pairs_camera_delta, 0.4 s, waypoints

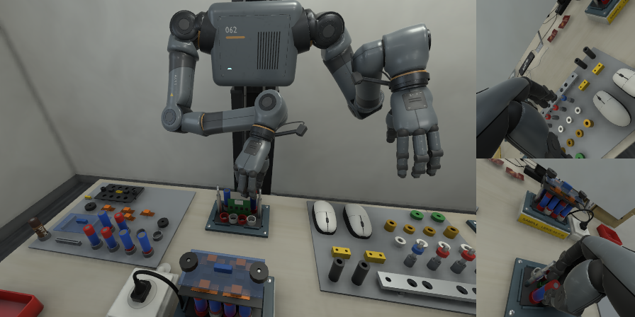R 42 85 559, 2 86 51, -57 43 -70, 10, tips 17 33 123, 25 60 125, 6 60 124, -14 43 56. L 360 -12 474, 30 76 58, 21 -64 74, 96, tips 17 13 122, 29 -106 123, 6 -107 125, -18 -107 121. Base. Camera 1190, -2 -85 -52

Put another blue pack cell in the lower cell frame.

R: position x=+0 y=+6 z=+3 grip=-10 thumb thumb_x=+0 thumb_y=+6 thumb_z=-2 index index_x=+0 index_y=-4 index_z=-1 middle middle_x=+0 middle_y=-3 middle_z=-1 ring ring_x=+0 ring_y=-1 ring_z=+1 | L: position x=+0 y=+0 z=+0 | base forward=+0 left=+0 turn_left=+0.0
